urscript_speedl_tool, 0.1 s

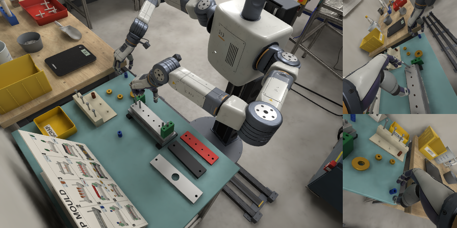R -204 805 902, -1 100 0, -82 0 -57, 40, tips 15 19 124, 24 74 126, 6 75 125, -10 40 66, -21 39 59. L -72 688 622, 1 100 1, 86 -1 -52, 78, tips 15 0 124, 24 -93 125, 7 -93 125, -10 -40 66, -21 -39 59. Base. Camera 1709, 4 79 61, 100 -5 0

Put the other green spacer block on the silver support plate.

speedl(in_tool([0.000, 0.000, 0.000, 0.00, 0.00, 0.00]), a=5) # right
rq_move(148) # right
set_thumb([0.000, 0.000, 0.000]) # right
set_index([0.000, 0.000, 0.000]) # right
set_middle([0.000, 0.000, 0.000]) # right
set_ring([0.000, 0.000, 0.000]) # right
set_little([0.000, 0.000, 0.000]) # right
speedl(in_tool([0.017, -0.038, -0.001, -0.01, 0.00, 0.75]), a=5) # left
rq_move(48) # left
set_thumb([0.000, 0.000, 0.000]) # left
set_index([0.000, 0.000, 0.000]) # left
set_middle([0.000, 0.000, 0.000]) # left
set_ring([0.000, 0.000, 0.000]) # left
set_little([0.000, 0.000, 0.000]) # left
set_base([0.000, 0.000, 0.00])
